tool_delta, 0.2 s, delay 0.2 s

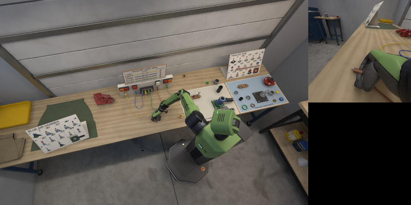R 23 1603 608, 7 88 -48, -99 2 -12, 5, tips 18 32 106, 18 59 108, 7 43 74, -10 40 66. Base. Camera 1600, 0 89 46, 100 0 0

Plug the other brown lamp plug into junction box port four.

R500498501500500500495t500506498i501494497m500500496r500500496 B500500500
